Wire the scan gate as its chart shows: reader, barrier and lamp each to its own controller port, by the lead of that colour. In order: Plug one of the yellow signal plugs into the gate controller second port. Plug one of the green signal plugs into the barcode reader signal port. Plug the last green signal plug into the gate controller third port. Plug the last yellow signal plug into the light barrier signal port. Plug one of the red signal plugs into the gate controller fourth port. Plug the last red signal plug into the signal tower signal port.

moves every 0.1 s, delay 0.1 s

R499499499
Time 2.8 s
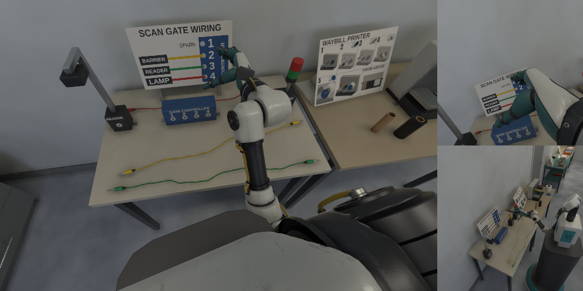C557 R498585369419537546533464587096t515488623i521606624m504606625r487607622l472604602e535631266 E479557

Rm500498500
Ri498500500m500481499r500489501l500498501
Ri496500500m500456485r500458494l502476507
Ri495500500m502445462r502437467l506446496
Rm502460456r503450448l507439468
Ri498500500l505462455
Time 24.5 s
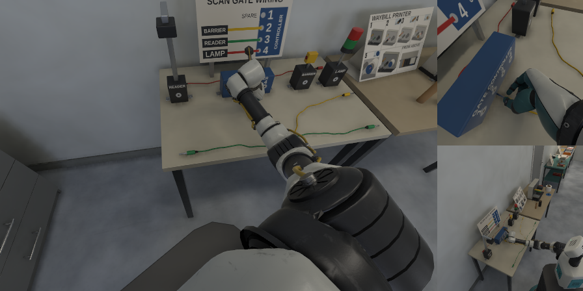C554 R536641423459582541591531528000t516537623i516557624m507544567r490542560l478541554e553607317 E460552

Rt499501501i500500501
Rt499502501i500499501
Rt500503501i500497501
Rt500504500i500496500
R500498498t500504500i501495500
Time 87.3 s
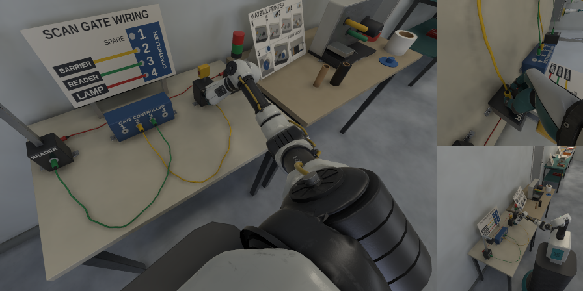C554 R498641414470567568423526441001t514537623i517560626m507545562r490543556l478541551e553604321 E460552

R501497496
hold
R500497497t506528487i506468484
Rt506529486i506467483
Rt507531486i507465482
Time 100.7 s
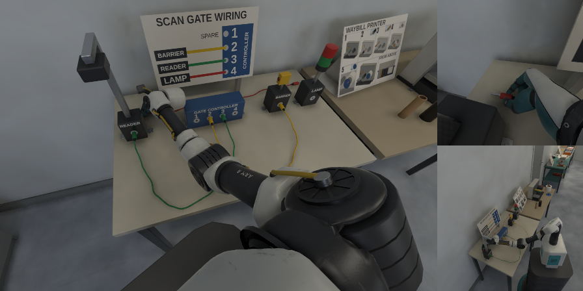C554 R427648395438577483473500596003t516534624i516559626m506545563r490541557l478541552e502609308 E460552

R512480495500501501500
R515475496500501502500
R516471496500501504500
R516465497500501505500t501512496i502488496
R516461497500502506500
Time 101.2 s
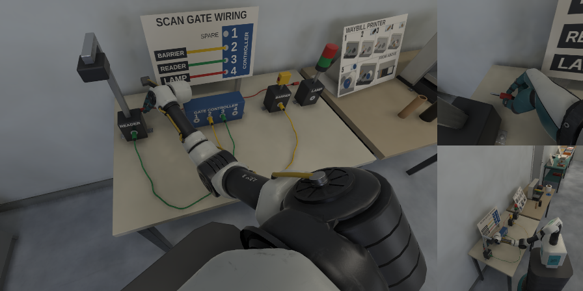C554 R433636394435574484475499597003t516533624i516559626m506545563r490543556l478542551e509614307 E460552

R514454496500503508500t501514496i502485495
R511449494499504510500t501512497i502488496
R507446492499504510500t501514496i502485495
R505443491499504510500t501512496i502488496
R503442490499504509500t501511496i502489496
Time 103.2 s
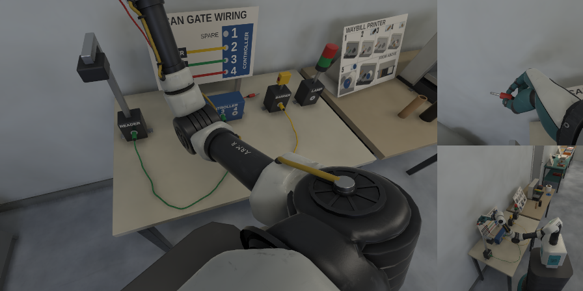C554 R428525389406533501494481598003t516533625i516559626m506545563r490543556l478542551e490580323 E460552

R491447499504502507500
R492450498504502507500
R493451497504501508500
R494453497504501508500
R494456497503501508500
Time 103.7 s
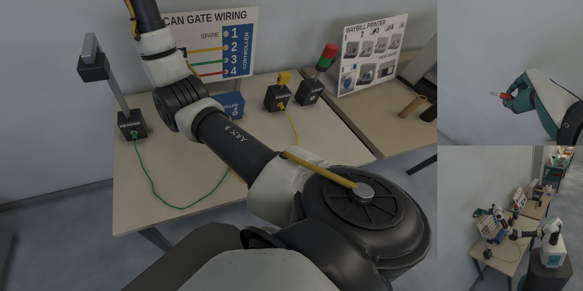C554 R424499389402521504498474597003t516533625i516559626m506545563r490543556l478542551e484564324 E460552

R495456496503502508500
R496456496503502508500
R496457496503501509500
R496459496503501509500
R496464496503501507500t501513496i501488496
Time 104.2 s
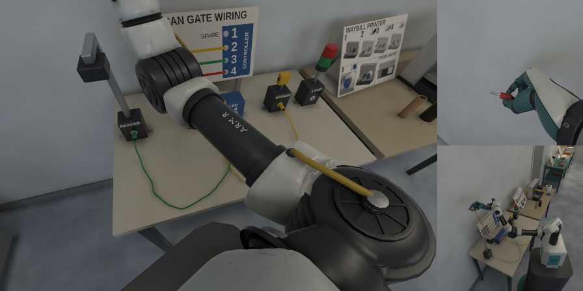C554 R422478389400507507504470595003t516533625i516559626m506545563r490543556l478542551e481551323 E460552

R496468497502501506500t501511497i501489497
R497475497502501505500
R498483497
R499489497501501502500
hold
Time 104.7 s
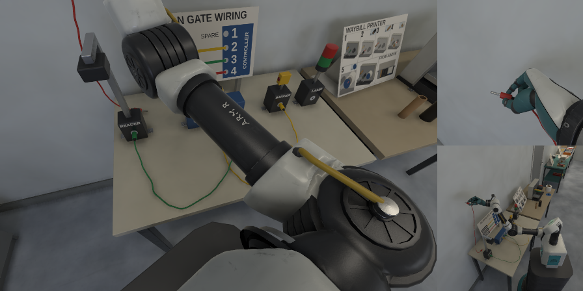C554 R420465388400499508508467594003t517533625i516559626m506545563r490543556l478542551e480543321 E460552

hold
hold
hold
hold
R499498497
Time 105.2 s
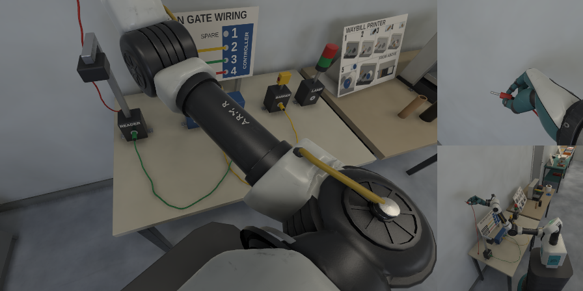C554 R420464388400498509509467594003t517533625i516559626m506545563r490543556l478542551e480543321 E460552

hold
R500498497
hold
hold
hold
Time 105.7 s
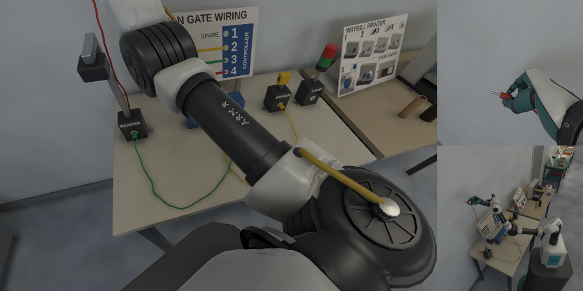C554 R420464388400498509509467594003t517533625i516559626m506545563r490543556l478542551e480543321 E460552

hold
hold
hold
hold
hold
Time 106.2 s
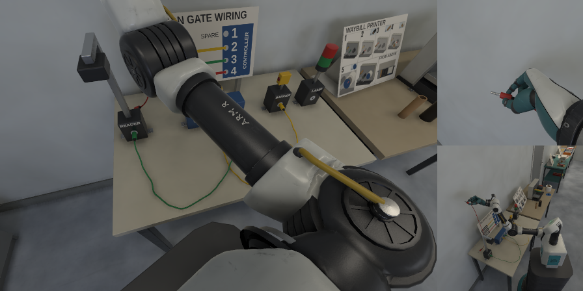C554 R420464388400498509509467594003t517533625i516559626m506545563r490543556l478542551e480543321 E460552

hold
hold
hold
hold
hold
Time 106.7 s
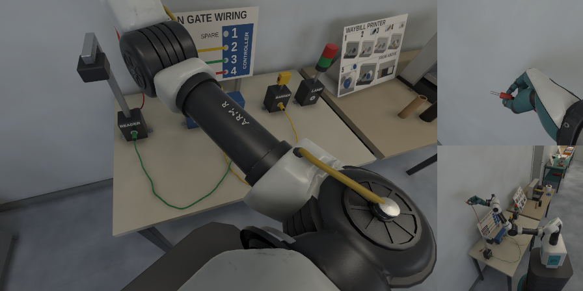C554 R420464388400498509509467594003t517533625i516559626m506545563r490543556l478542551e480543321 E460552

hold
hold
hold
hold
hold
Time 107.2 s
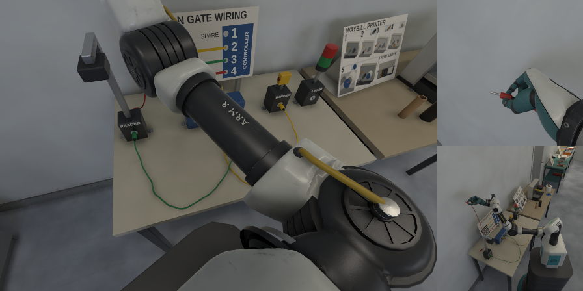C554 R420464388400498509509467594003t517533625i516559626m506545563r490543556l478542551e480543321 E460552

hold
hold
hold
hold
hold
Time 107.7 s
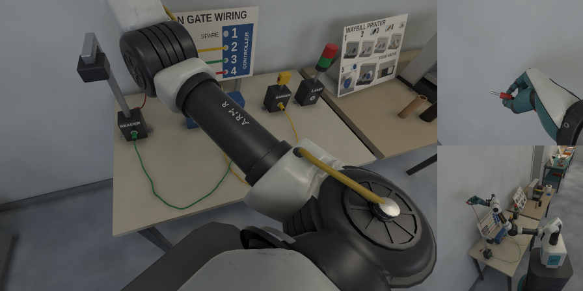C554 R420464388400498509509467594003t517533625i516559626m506545563r490543556l478542551e480543321 E460552

R504498496
R510498495t499511497i502488496
R520497494
R528497492
R538497490
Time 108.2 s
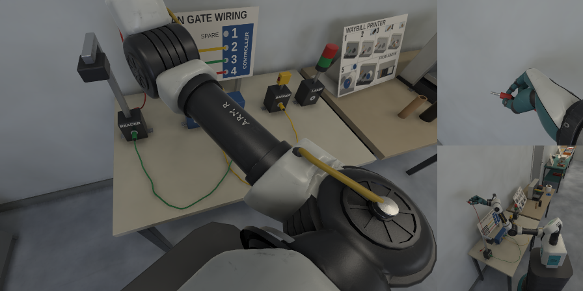C554 R425464387400498509509467594003t516533625i516559626m506545563r490543556l478542551e482546323 E460552

R544497488t500512496i502487495
R545497484t501514495i503485494
R542496479t501517494i503483493
R533496472t501519493i503481492
R525497465t501521492i503479491
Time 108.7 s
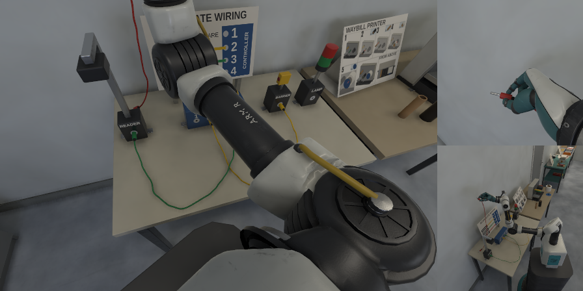C554 R447464380400497509510467594003t516533624i516558625m506545563r490543556l478542551e490552329 E460552

R514497457t502523491i504478490
R507498452
R503498448501499499500
R503498447503499499500i502477490
R506498448505499500500
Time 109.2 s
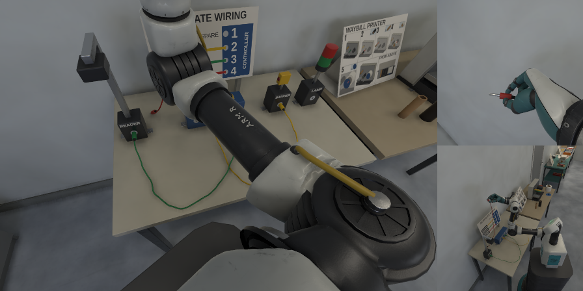C554 R453463358400498509509466594002t515534624i519558626m506545563r490543556l478542551e482552323 E460552

R510499450507498500500
R514500451510498500500
R516500453512498500500
R517500455513498500500
R517500457513498500500
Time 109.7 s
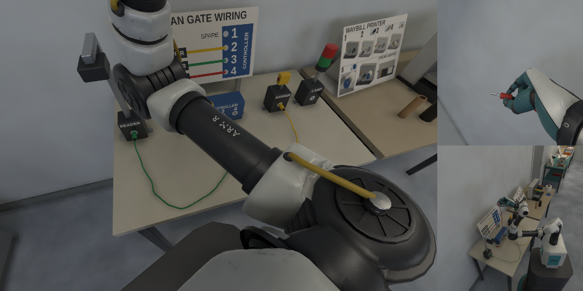C554 R459464334400496506507452588002t515534624i516558625m506545563r490543556l478542551e473552315 E460552

R515500463511498500500
R512500470509498501500
R509499478507498500500
R505499485504499500500t503519493i503481492
R502498491t502512496i502487495m500501499l500500499
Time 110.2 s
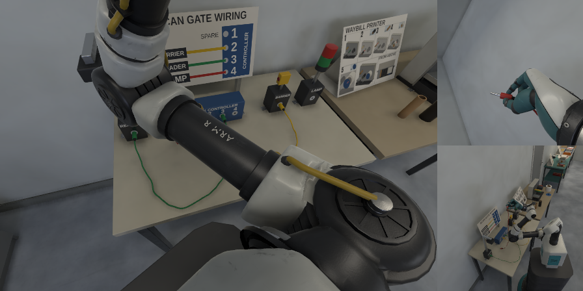C554 R466464319400494502505439579002t516534624i516558625m506545563r490543556l478542551e470550312 E460552

R500499495501500500500t502510497i502489496
hold
hold
Rt500511497
R500498498
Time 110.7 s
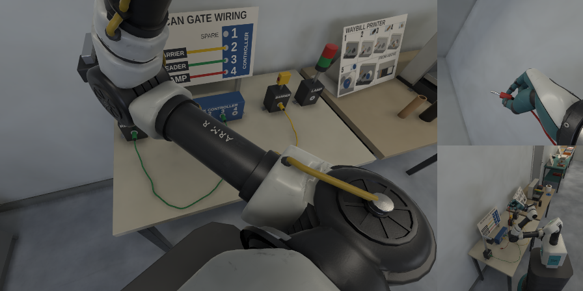C554 R466465318400494502506438578004t517533624i516558625m506546562r490543556l478542550e470549311 E460552

hold
hold
hold
hold
hold
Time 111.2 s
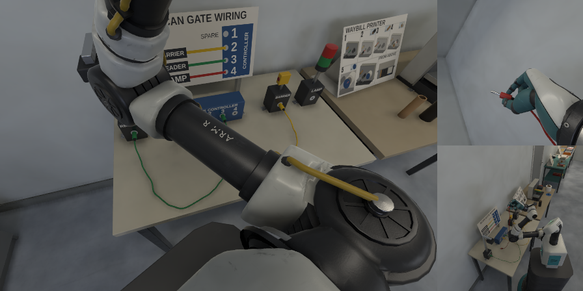C554 R466464318400494502506438578004t517533625i516558625m506546562r490543556l478542550e470549311 E460552

hold
hold
hold
hold
hold
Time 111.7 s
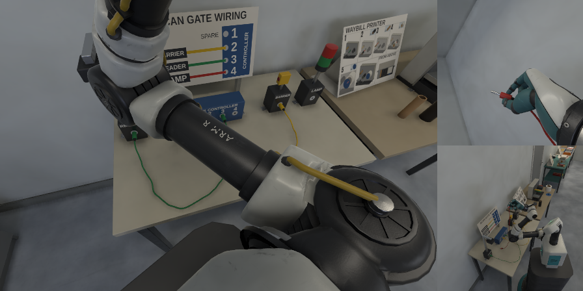C554 R466464318400494502506438578004t517533625i516558625m506546562r490543556l478542550e470549311 E460552

hold
hold
hold
hold
hold
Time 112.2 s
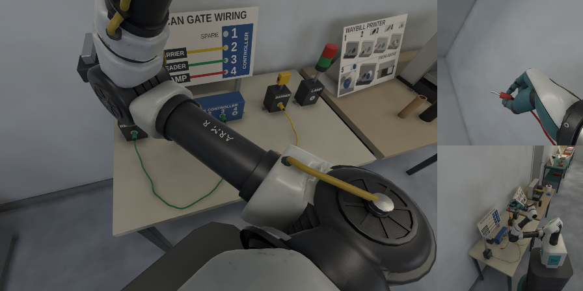C554 R466464318400494502506438578004t517533625i516558625m506546562r490543556l478542550e470549311 E460552

Rt499512497i502490497
hold
hold
hold
hold
hold
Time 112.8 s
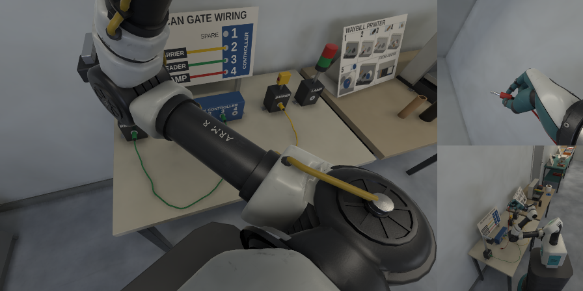C554 R466464318400494502506438578004t517533625i516559626m506546562r490543556l478542550e470549311 E460552

hold
hold
hold
R503499500500502500500
R507499503500505501500
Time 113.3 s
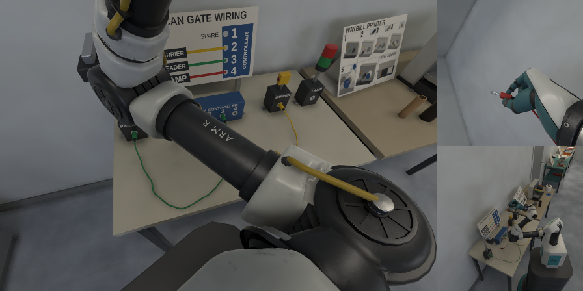C554 R467464318400494503506438578004t516533625i516559626m506546562r490543556l478542550e470549311 E460552

R513500509499509501500
R518501513498513502500
R524501518498516503500
R527501520498519503500t500512496i501487495
R528501522497520503500t500511497i501488496
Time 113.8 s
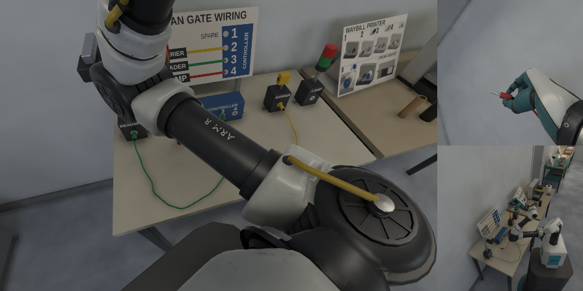C554 R475465326403491523523440577004t516533625i516559626m506546562r490543556l478542550e472549313 E460552

R527502522497520503500t501513495i502486495
R527503522497521503500t501516495i503485495
R527505521497521502500t501518493i503482493
R526509519496520501500t501520493i503480492
R525513517496520499500t502522492i504478491
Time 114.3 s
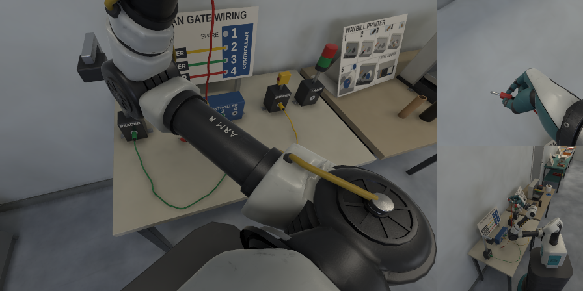C554 R490468339417489555552446566003t517534624i516559626m506546562r490543556l478542550e474551316 E460552

R525518516495520498500i504477490
R524521515495520497500t501522491
R523524514495520497500
R523524514495520497500
R523524514494520497500t504522492i500477489
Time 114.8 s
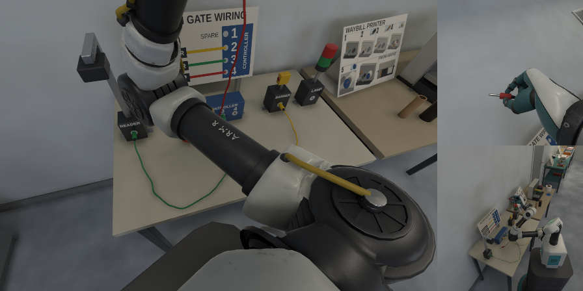C554 R503479349441498581570448550002t514535624i521558626m506546562r490543556l478542550e476560318 E460552

R523523514494520497500
R523523515495520497500t507518494i500480492
R523523515495520497500t506513496i502488496
R523524515494519497500t503511497i501491497
R523524515494519497500
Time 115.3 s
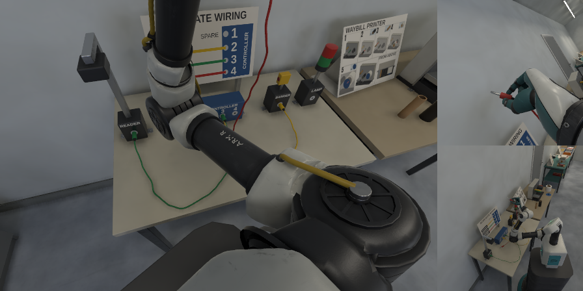C554 R517492358472509596581448528003t519533625i516558626m506546562r490543556l478542550e486575322 E460552

R523526515495519496500t499511497
R524530515496519494500
R525535514498518493500
R525540514499517491500
R526545513499516489500
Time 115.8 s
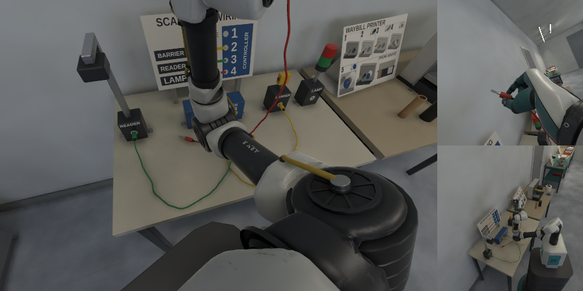C554 R530509367505516599581442505004t518533625i516558626m506546562r490543556l478542550e515597325 E460552

R526548512500516488500
R526549511500515488500t499513496i502487496
R525550512500514488500t500516495i503485495
R524550511499512490500t500518494i503483493
R521550510498510492500t500520493i503480492
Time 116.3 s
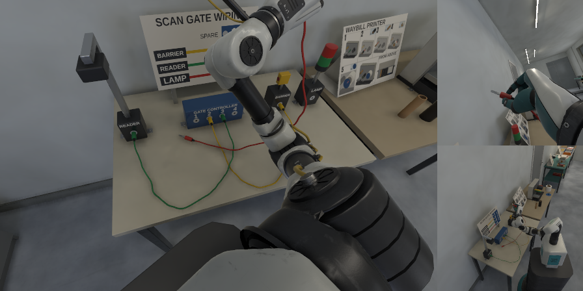C554 R545534374534512593566426485003t518534625i516558626m506546562r490543556l478542550e568604314 E460552

R516552508496506495500t501522492i504478491
R511555507495501499500t501523491i504478490
R507556505493497503500
R504556503491494505500
R502557502490492506500
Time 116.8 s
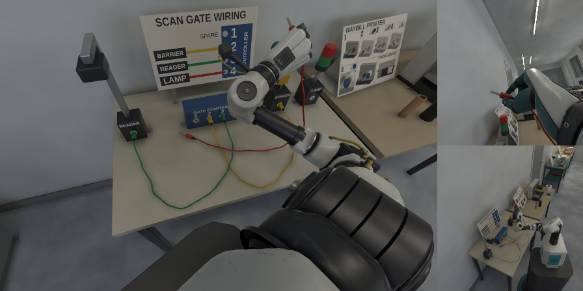C554 R552562378538517591562423488002t517534624i519557626m506546562r490543556l478542550e585600302 E460552

R501556502490491507500
R499551501490492509500
R497545500490494510500t506523491i500478490
R492538498490495513500
R488532496489497515500t507520493i500481492
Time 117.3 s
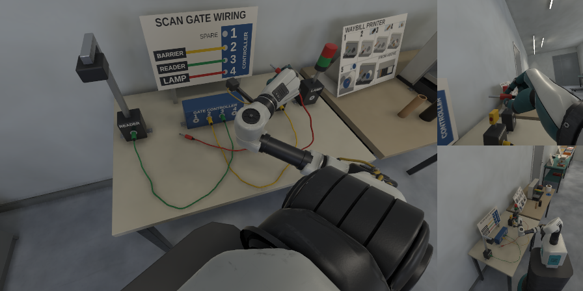C554 R552590379522536591573432509002t514534624i519557625m506546562r490543556l478542550e588606291 E460552

R485527494489498516500t506518494i501484494
R485525494489499516500t505511497i500491497
R485526494488499517500t502511497
R485528494488499517500
R485529493489499517500
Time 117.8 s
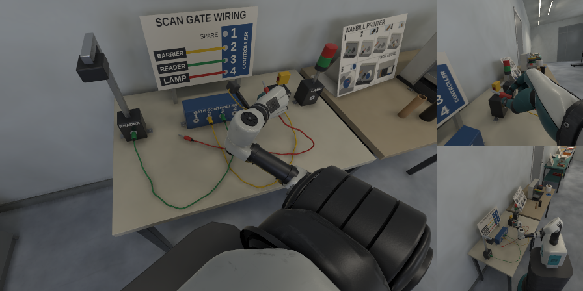C554 R544606376506557582589459523003t519533625i516558626m506546562r490543556l478542550e577617285 E460552

R485531493489499517500
R485532494489499517500t501512496i502489496
R485534494489499517500t500511496i501490496
R485535494489499517500t500513496i502488496
R486536494488499517500t500516495i502485495
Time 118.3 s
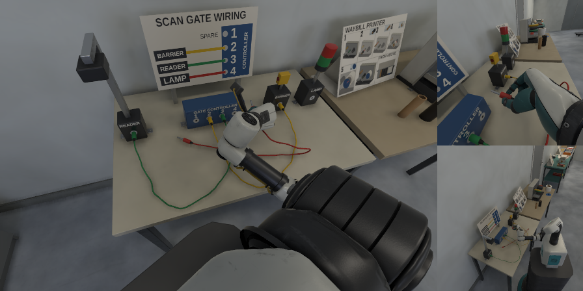C554 R537623373485571569596492529003t518533625i516558625m506546562r490543556l478542550e573622280 E460552

R487534494489499516500t501518494i503483494
R489530495491499513500t501519493i503481492
R492522496494499509500t502521492i504479491
R494513497496500506500t501519493i503481492
R497505498498500503500t501522492i504479491
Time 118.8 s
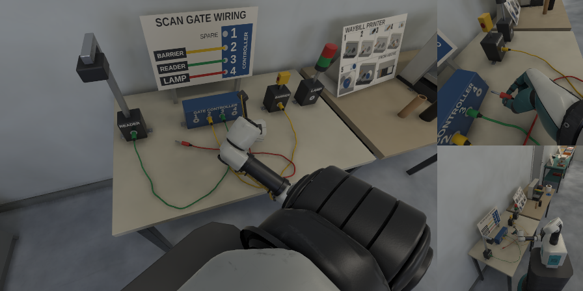C554 R531639370468575558594518529002t518534624i516558626m506546562r490543556l478542550e574621278 E460552

R498501499t500515495i502486495
Rt500510497i502490497
hold
hold
hold
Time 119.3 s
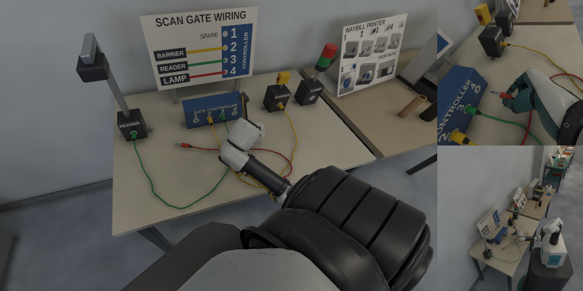C554 R530640370466575557594520529003t517534625i516559626m506546562r490543556l478542550e575621278 E460552

hold
hold
R499498500
R498498502
hold
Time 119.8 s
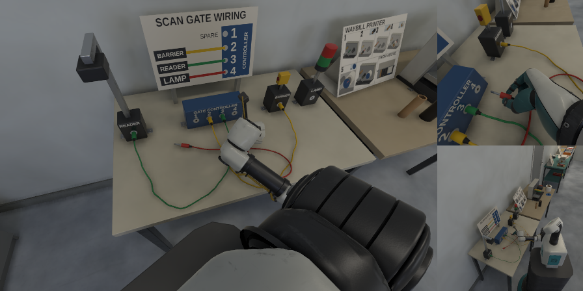C554 R530640370466575557594520529003t517534625i516559626m506546562r490543556l478542550e574621279 E460552

hold
hold
R496500513496497500500
R493500524493495499500
R493499524495496499500t500511496i502488495
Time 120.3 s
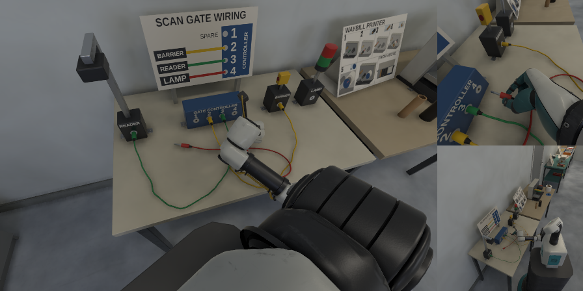C554 R529640374465577554593521530003t517534625i516559626m506546562r490543556l478542550e573620285 E460552

R494499514498498499500t500514495i502485494
R496499508t499510497i501489496
R497498508t500511497i501490497
R497498508
R496498508
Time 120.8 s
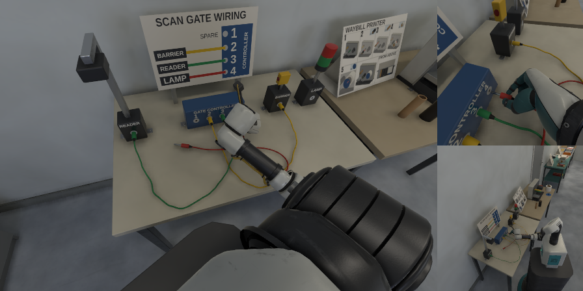C554 R527641381464579550592521532003t516533624i516558626m506546562r490543556l478542550e569621289 E460552

R497499505
hold
hold
R500498499
hold
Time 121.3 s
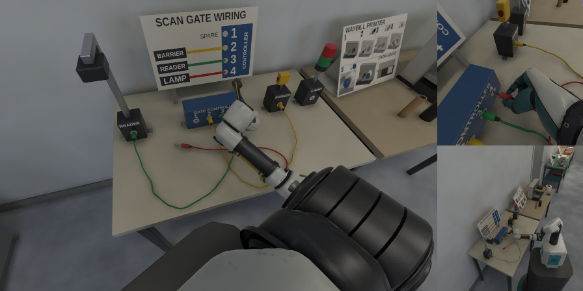C554 R526641382464579550592521532003t517534624i516558626m506546562r490543556l478542550e567621289 E460552

R499498501t501515495i503484494m500499501l501500501
R497498502t501516494i503483493
R496498505t501517494i503482493
R495498507
R494497510t502521493i504480492
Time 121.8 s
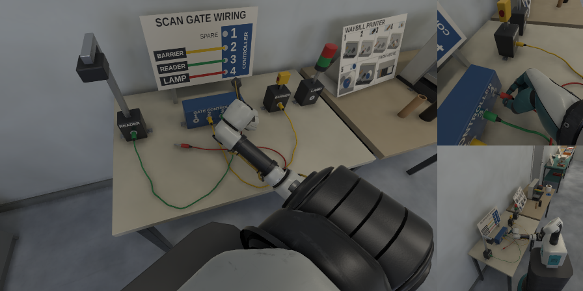C554 R526640384465579550592521532002t516534624i516558625m507545563r490543556l478542551e565621291 E460552

R493497512t503524491i505476490
R493498512t502527489i504472487
R493498512t505529487i503469484
R493500513t509532485i507467482
R493500513t507534483i507466481
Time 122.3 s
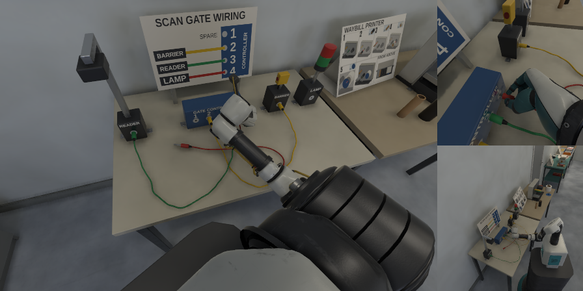C554 R524640389465579550593521532000t512536624i516557625m506545563r490543556l478542551e561622295 E460552

R493501511
hold
hold
R495501506
R494501508
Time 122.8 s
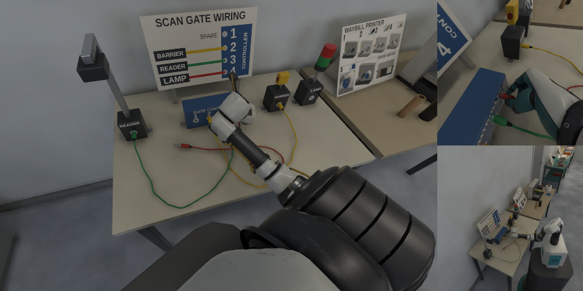C554 R524640390465579550593521531000t511536623i516557625m506545563r490543556l478542551e559622295 E460552

hold
hold
hold
R496501504
R497500500
R499500497
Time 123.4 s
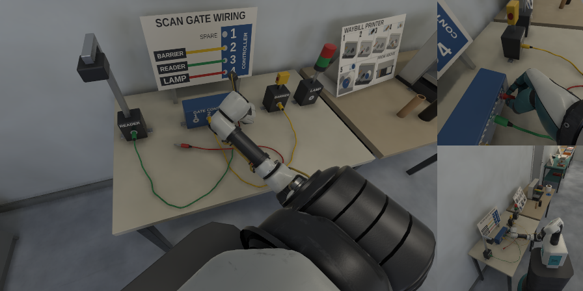C554 R524639391465579550593521531000t510537623i516557625m506545563r490543556l478542551e560622296 E460552

R499499495
R499499496
hold
Rt504525488i505471484
Rt504526487i505471483
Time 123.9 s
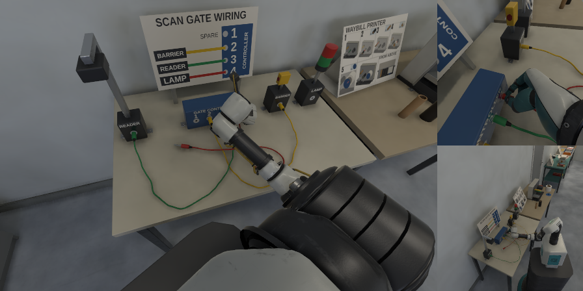C554 R525639389465579551592521532000t515541622i517555625m506545563r490543556l478542551e562621294 E460552

Rt504527486i505470482
Rt503523488i504473485m500500501r500500501
Rt501508496i501488494m500499505r500499502l501498502
Rt500491501i499506499m500499509r500499505l501498506
Rt500484502i498513500r500498508l500499505
Rt499482502i498515501l500499503
Rt499488502i498512502m500500502r500499504l500500502
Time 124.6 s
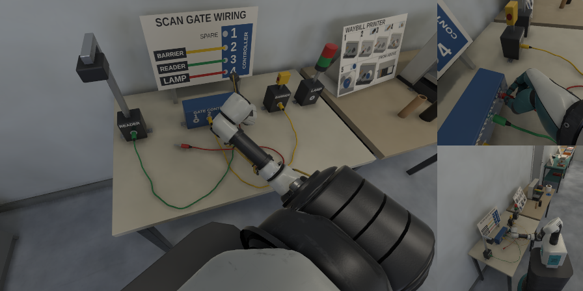C554 R524639388465579550592521532007t516531623i516563624m507543572r490541563l479540556e562621293 E460552

Rt500497501i499503501m500500502
Ri500499500r500500501l500500502
Rt500502500i500497500
hold
R500497499i500499500l501500501
R500497500
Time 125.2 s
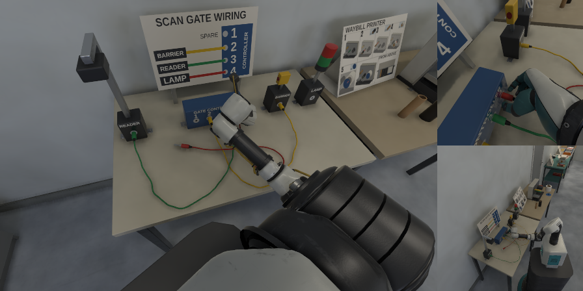C554 R524639388464579550592521532015t515525625i515568626m507543574r490540566l478539559e562621293 E460552

R500497500
hold
R500497499
R500496498
R500493496
